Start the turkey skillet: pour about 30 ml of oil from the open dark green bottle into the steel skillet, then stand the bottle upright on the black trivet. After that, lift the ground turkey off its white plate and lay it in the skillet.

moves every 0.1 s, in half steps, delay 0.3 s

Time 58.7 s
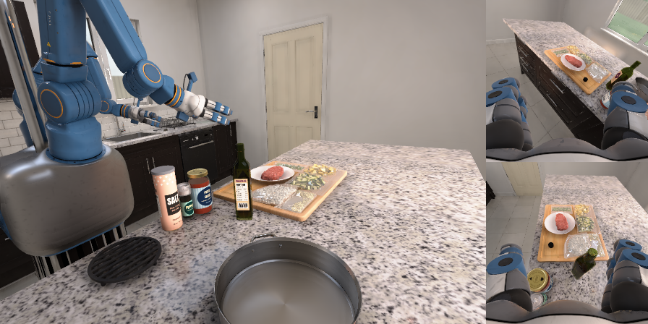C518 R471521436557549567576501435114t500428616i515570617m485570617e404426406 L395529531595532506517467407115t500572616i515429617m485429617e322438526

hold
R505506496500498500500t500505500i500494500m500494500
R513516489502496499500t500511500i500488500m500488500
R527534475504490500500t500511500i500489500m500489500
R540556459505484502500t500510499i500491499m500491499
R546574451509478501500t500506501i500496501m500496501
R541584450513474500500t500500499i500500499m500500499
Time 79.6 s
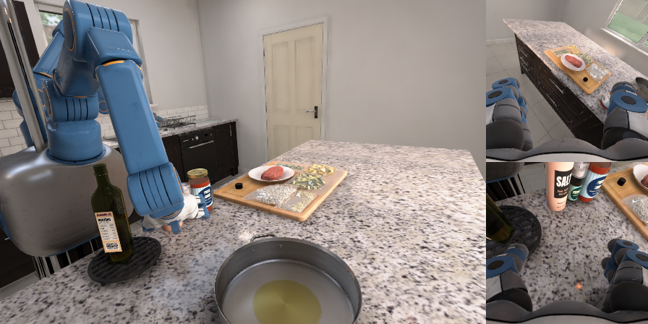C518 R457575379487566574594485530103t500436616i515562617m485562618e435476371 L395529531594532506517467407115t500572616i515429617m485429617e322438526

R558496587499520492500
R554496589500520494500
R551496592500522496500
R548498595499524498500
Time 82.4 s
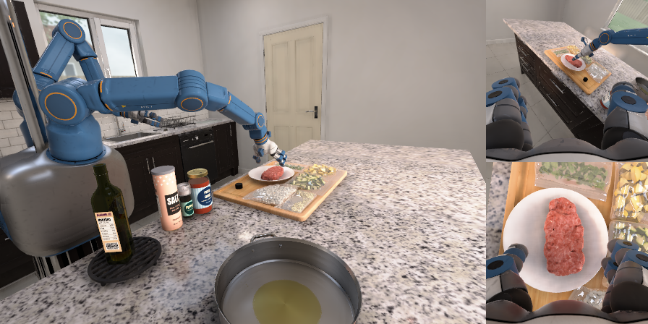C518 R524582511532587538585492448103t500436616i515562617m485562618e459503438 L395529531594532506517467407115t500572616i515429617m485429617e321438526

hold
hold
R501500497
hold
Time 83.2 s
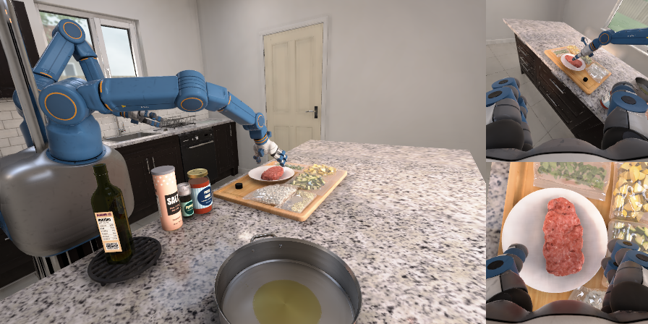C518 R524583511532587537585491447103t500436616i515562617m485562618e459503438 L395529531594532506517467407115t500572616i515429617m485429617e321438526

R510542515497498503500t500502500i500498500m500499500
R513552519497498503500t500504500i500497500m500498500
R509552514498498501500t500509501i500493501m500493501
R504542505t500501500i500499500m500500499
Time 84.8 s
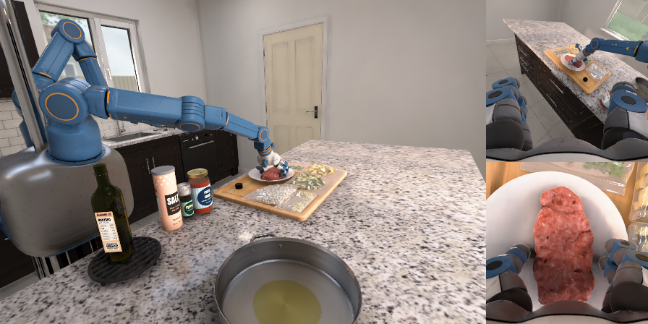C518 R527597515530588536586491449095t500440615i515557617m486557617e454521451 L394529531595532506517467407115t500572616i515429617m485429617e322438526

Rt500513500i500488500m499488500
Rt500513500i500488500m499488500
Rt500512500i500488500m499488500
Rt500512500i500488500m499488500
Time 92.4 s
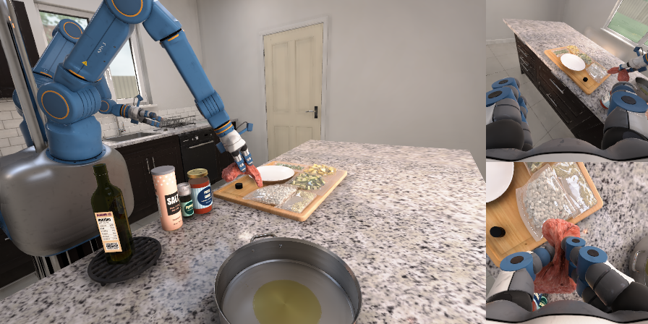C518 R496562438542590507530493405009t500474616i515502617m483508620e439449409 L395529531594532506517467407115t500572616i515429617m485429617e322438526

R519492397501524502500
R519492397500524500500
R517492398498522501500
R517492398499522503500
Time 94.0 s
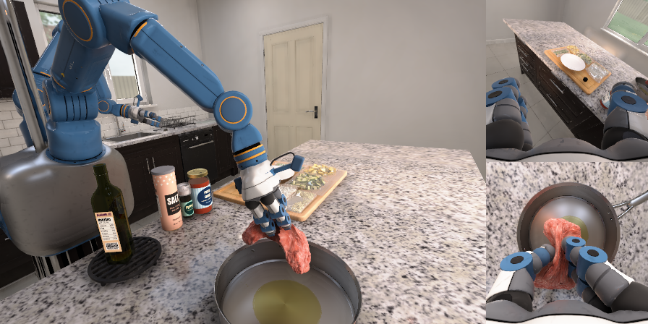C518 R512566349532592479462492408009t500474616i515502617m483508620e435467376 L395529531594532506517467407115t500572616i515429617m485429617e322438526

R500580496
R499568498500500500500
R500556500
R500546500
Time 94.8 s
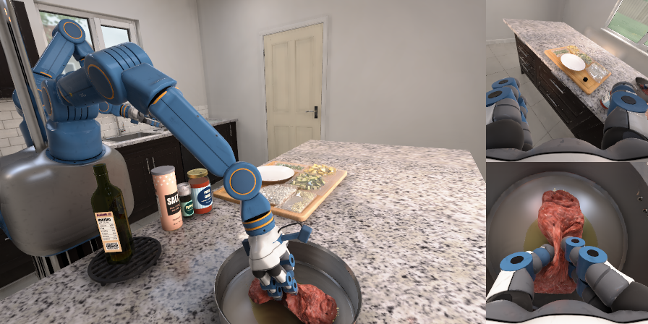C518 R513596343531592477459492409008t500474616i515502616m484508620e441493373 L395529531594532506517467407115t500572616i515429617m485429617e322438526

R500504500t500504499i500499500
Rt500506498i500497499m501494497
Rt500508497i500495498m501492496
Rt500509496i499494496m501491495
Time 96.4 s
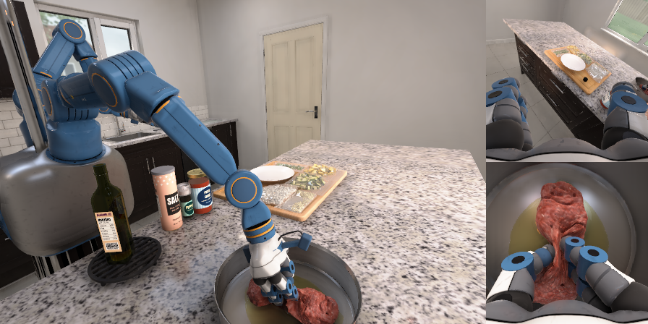C518 R513599343531592477459492409004t500476616i516500615m484506619e442497373 L395529531595532506517467407115t500572616i515429617m485429617e322438526

Rt500475500i500544500m501540497
R499500498i500534497m500529496
Ri500520496m500517496
Ri500510498
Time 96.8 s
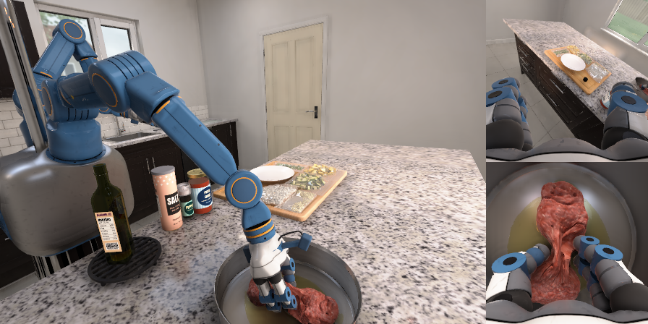C518 R513600344531592477459492409043t500460617i515525621m485528622e442497373 L395529531594532506517467407115t500572616i515429617m485429617e322438526

hold
hold
hold
hold
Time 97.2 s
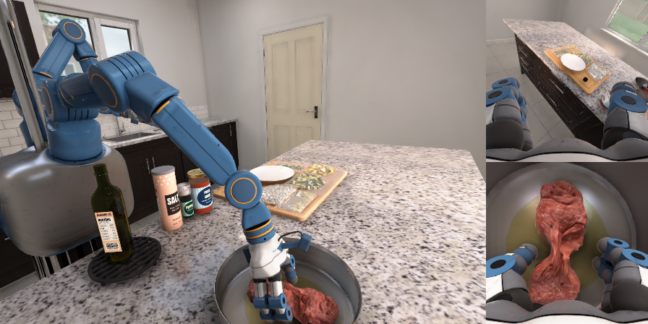C518 R513600343531592477459492409078t500449616i515549618m485549618e442497373 L395529531594532506517467407115t500572616i515429617m485429617e322438526

R500498500
hold
R500498500
R500496500
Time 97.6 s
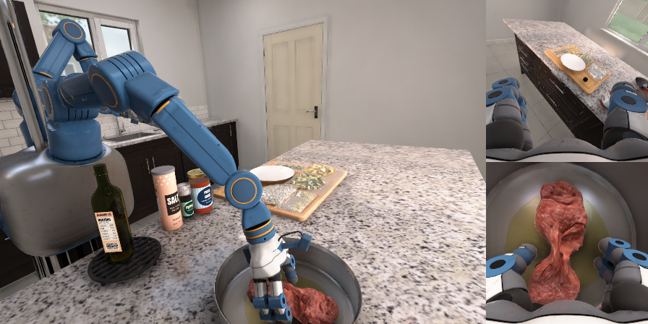C518 R513600343531592477459492409079t500448616i515550618m485550617e442497373 L395529531594532506517467407115t500572616i515429617m485429617e322438526

hold
R499494498
R498490501
R496482501
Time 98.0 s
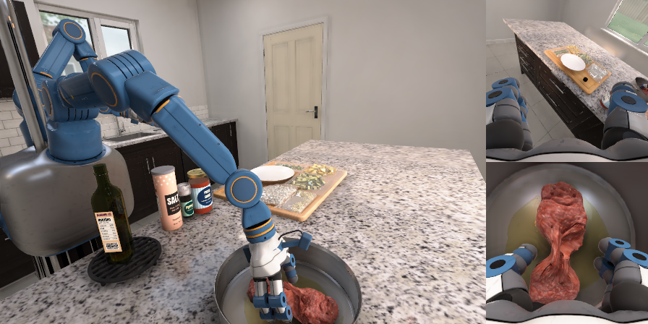C518 R513599343531592477459492409079t500448616i515550618m485551617e442496373 L395529531594532506517467407115t500572616i515429617m485429617e322438526

R494474502
R491454503
R486432507
R476422511502500499500
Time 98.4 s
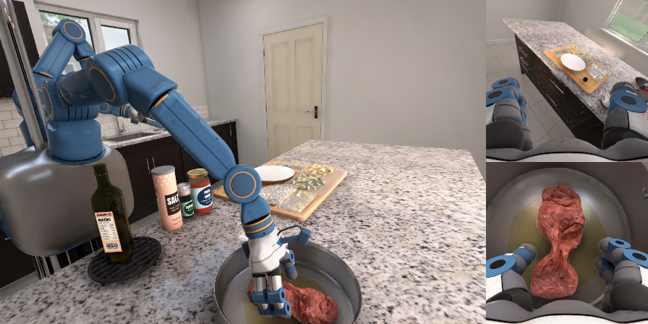C518 R512596344531592477459491409079t500448616i515550618m485551617e442494373 L395529531594532506517467407115t500572616i515429617m485429617e322438526

R469420514
R458422518504500499500
R446426522506500500500
R438428528506500500500
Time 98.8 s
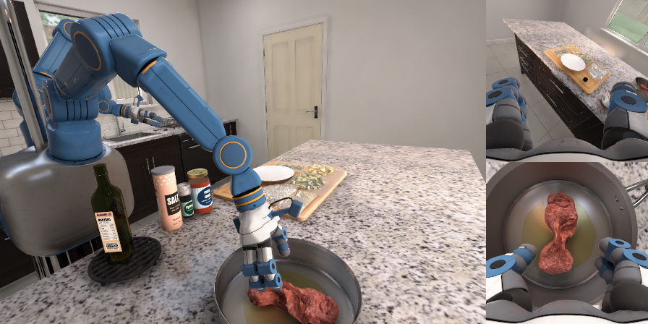C518 R508581345532592478459492409079t500448616i515550618m485551617e438480373 L395529531594532506517467407115t500572616i515429617m485429617e322438526

R434432529506500498500
R440440527506500498500
R449450523506500500500
R463466516506500500500
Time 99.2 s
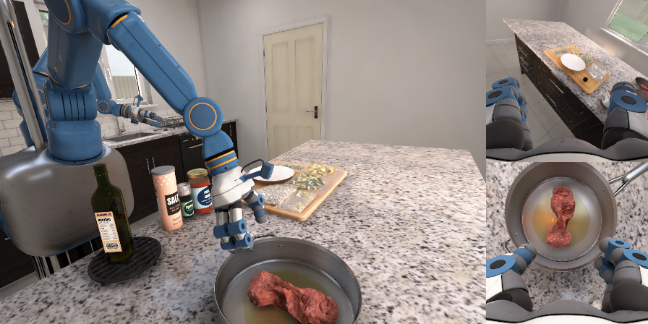C518 R496565351533592481459496409079t500448616i515550618m485551617e429460375 L395529531594532506517467407115t500572616i515429617m485429617e322438526

R478480508
R489490504
hold
hold
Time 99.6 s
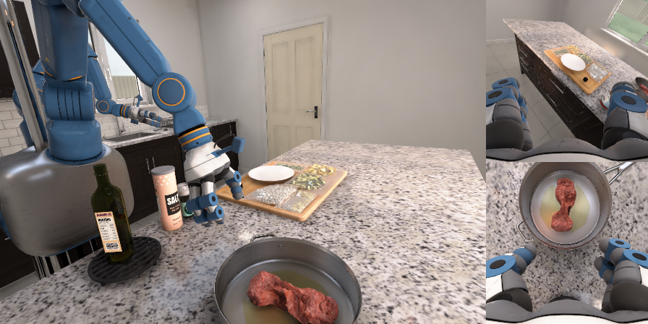C518 R486555355534593484459500409079t500448616i515551618m485551617e419448378 L395529531595532506517467407115t500572616i515429617m485429617e322438526

hold
hold
hold
hold
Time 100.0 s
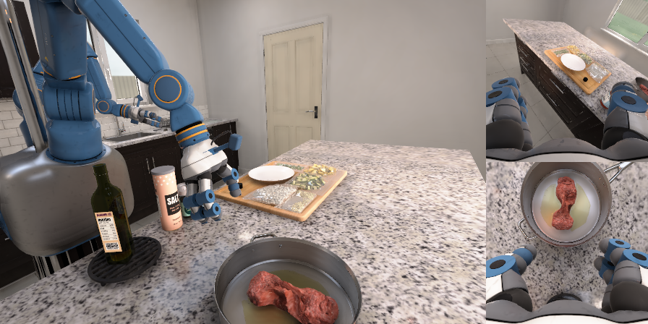C518 R486554356534593484459500409079t500448616i515551618m485551617e417446379 L395529531594532506517467407115t500572616i515429617m485429617e322438526

hold
hold
hold
hold
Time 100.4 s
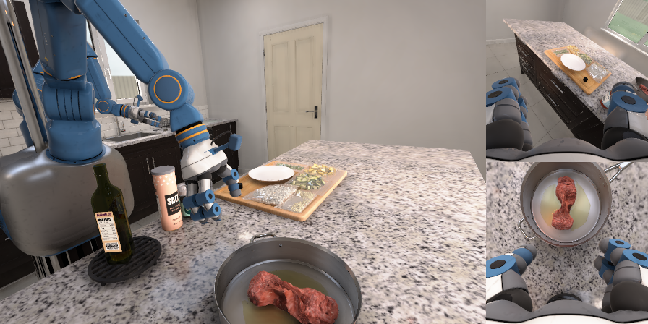C518 R486554356534593485459500409079t500448616i515551618m485551617e417446379 L395529531594532506517467407115t500572616i515429617m485429617e322438526

hold
hold
hold
hold
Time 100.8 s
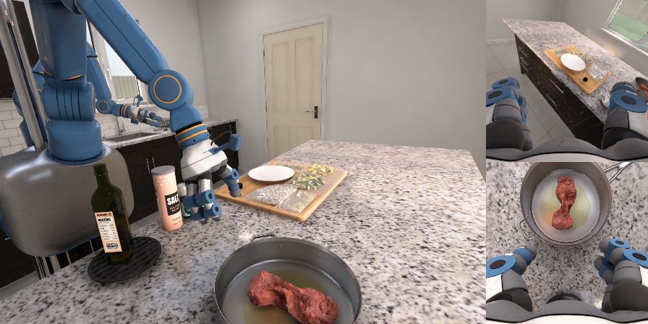C518 R486554356534593485459500409079t500448616i515551618m485551617e417446379 L395529531594532506517467407115t500572616i515429617m485429617e322438526

hold
hold
hold
hold
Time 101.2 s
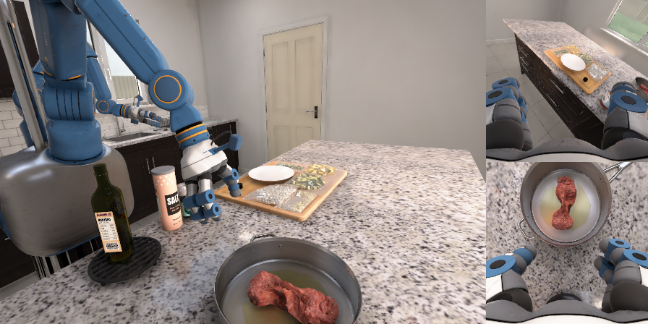C518 R486554356534593485459500409079t500448616i515551618m485551617e417446379 L395529531594532506517467407115t500572616i515429617m485429617e322438526

hold
hold
hold
hold
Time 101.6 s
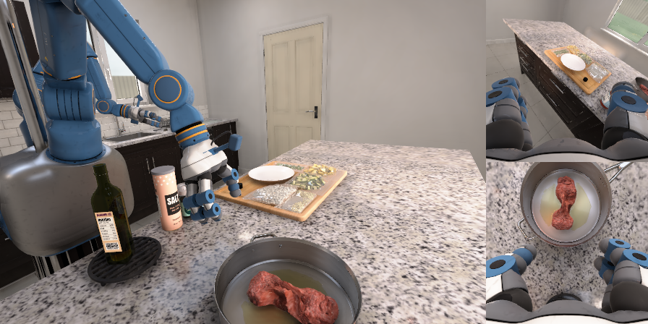C518 R486554356534593485459500409079t500448616i515551618m485551617e417446379 L395529531594532506517467407115t500572616i515429617m485429617e322438526

hold
hold
hold
hold
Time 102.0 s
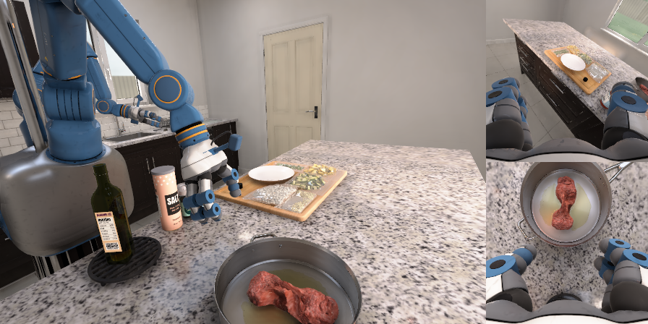C518 R486554356534593485459500409079t500448616i515551618m485551617e417446379 L395529531594532506517467407115t500572616i515429617m485429617e322438526

hold
hold
hold
hold
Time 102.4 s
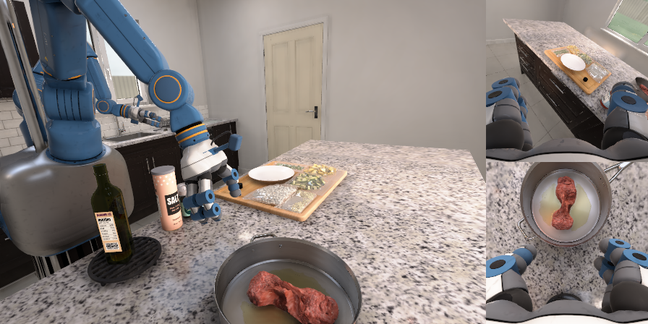C518 R486554356534593485459500409079t500448616i515551618m485551617e417446379 L395529531594532506517467407115t500572616i515429617m485429617e322438526

hold
hold
hold
hold
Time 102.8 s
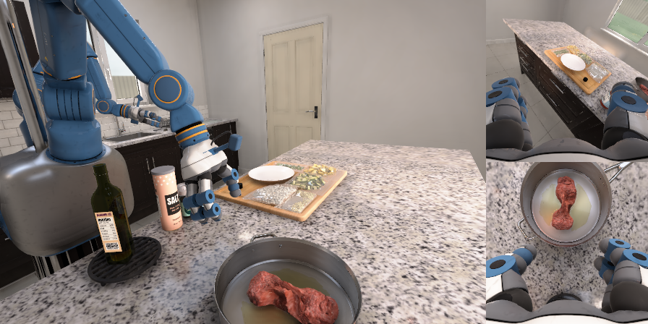C518 R486554356534593485459500409079t500448616i515551618m485551617e417446379 L395529531594532506517467407115t500572616i515429617m485429617e322438526

hold
hold
hold
hold
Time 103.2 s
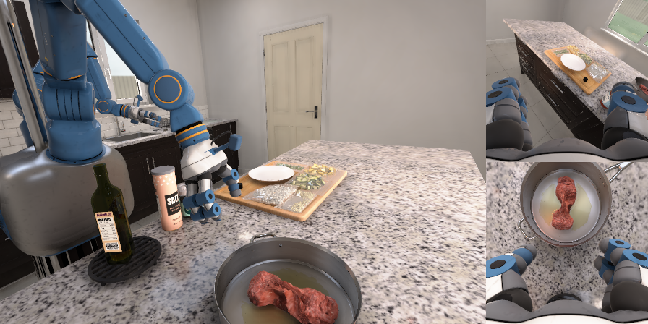C518 R486554356534593485459500409079t500448616i515551618m485551617e417446379 L395529531594532506517467407115t500572616i515429617m485429617e322438526

hold
hold
hold
hold
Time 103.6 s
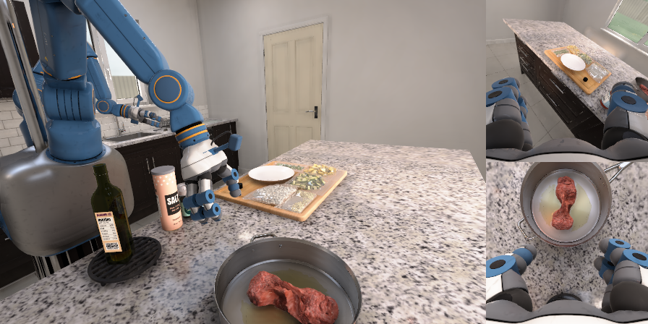C518 R486554356534593485459500409079t500448616i515551618m485551617e417446379 L395529531594532506517467407115t500572616i515429617m485429617e322438526

hold
hold
hold
hold
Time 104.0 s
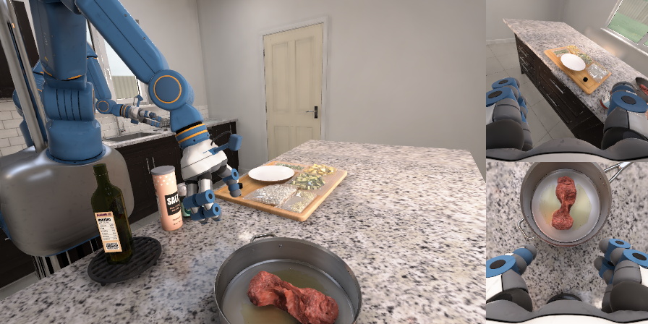C518 R486554356534593485459500409079t500448616i515551618m485551617e417446379 L395529531594532506517467407115t500572616i515429617m485429617e322438526

hold
hold
hold
hold
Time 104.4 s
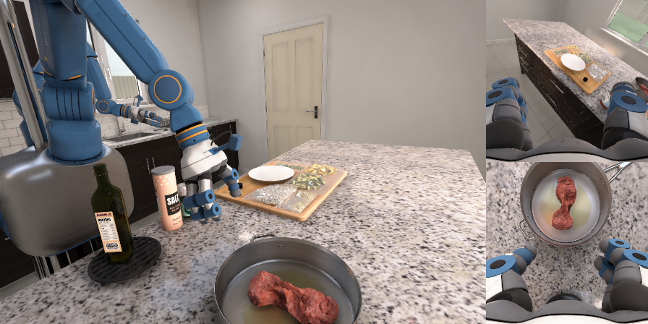C518 R486554356534593485459500409079t500448616i515551618m485551617e417446379 L395529531594532506517467407115t500572616i515429617m485429617e322438526

hold
hold
hold
hold
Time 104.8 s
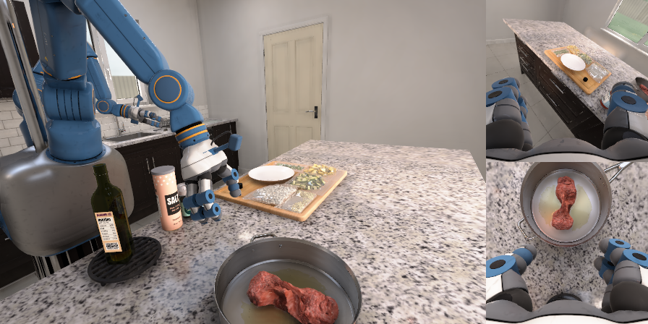C518 R486554356534593485459500409079t500448616i515551618m485551617e417446379 L395529531594532506517467407115t500572616i515429617m485429617e322438526

hold
hold
hold
hold
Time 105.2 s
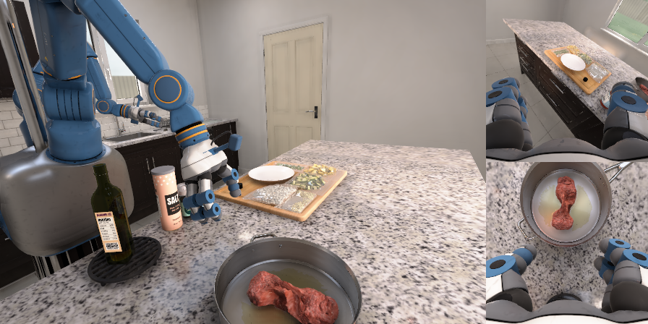C518 R486554356534593485459500409079t500448616i515551618m485551617e417446379 L395529531594532506517467407115t500572616i515429617m485429617e322438526

hold
hold
hold
hold
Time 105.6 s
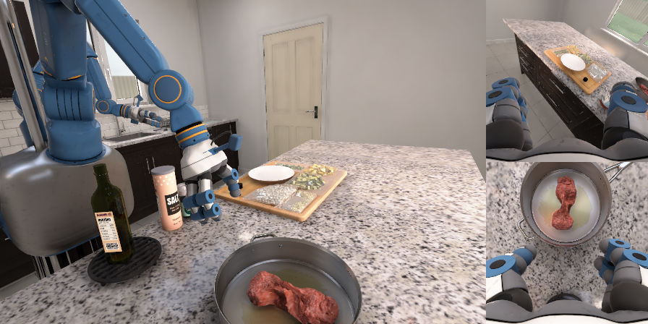C518 R486554356534593485459500409079t500448616i515551618m485551617e417446379 L395529531594532506517467407115t500572616i515429617m485429617e322438526

done
